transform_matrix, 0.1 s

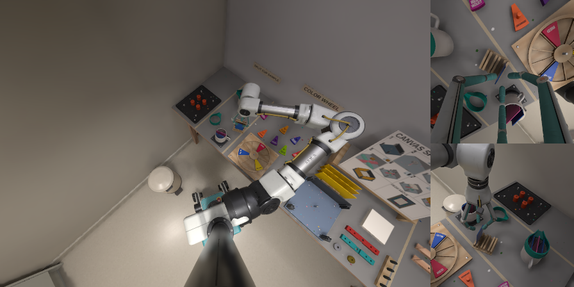R 479 -341 960, 3 -3 -100, -75 66 -4, 31, tips 0 -21 199, 19 11 199, -19 11 200. Base. Camera 109 -30 1782, 34 -12 -93, -35 -94 0
matrix: -0.659 -0.751 0.032 0.479 -0.752 0.659 -0.026 -0.341 -0.001 -0.042 -0.999 0.960; gripper: 0.031; thumb: 0.000 -0.021 0.199; index: 0.019 0.011 0.199; middle: -0.019 0.011 0.200
base: 0.000 0.000 0.000

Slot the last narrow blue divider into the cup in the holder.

matrix: -0.660 -0.751 0.033 0.480 -0.752 0.659 -0.032 -0.341 0.002 -0.046 -0.999 0.955; gripper: 0.030
